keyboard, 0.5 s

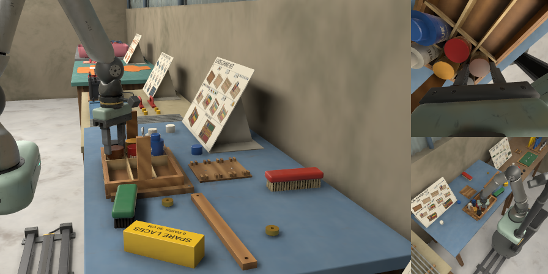R -260 374 1168, 0 100 0, -50 0 -87, 48. Base. Camera 441, 0 28 96, 100 0 0

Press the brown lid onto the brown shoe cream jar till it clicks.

> z15
